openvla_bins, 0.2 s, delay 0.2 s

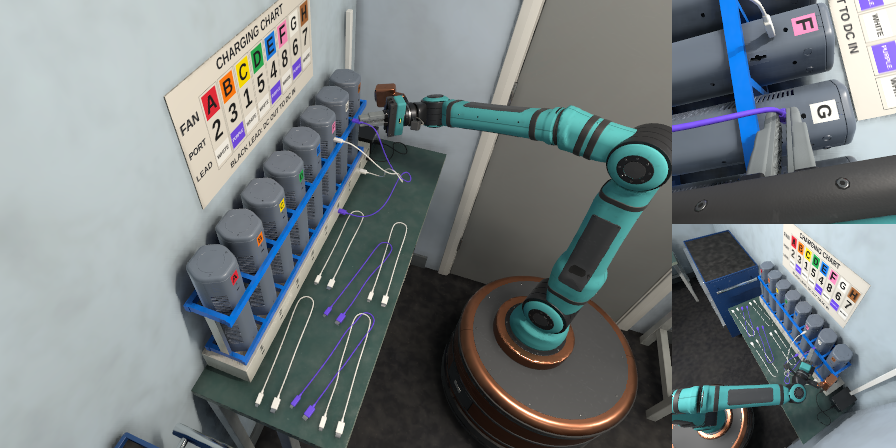R 79 -303 1246, -98 16 -13, -1 -66 -75, 7. Camera 1833, 0 -66 -75

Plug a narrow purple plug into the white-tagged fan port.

124 127 129 128 128 128 0
